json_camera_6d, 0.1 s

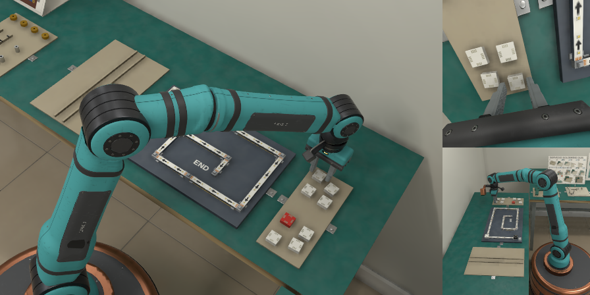R 270 65 1450, -7 63 78, -78 -52 34, 39. Camera 1179, 7 -63 -78
{"arm": {"position": [0.270, 0.065, 1.450], "rotation": [-0.616, 0.586, -0.527, -0.785, -0.515, 0.345], "gripper": 0.039}}

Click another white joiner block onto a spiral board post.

{"arm": {"position": [0.270, 0.073, 1.459], "rotation": [-0.613, 0.587, -0.528, -0.787, -0.514, 0.343], "gripper": 0.039}}
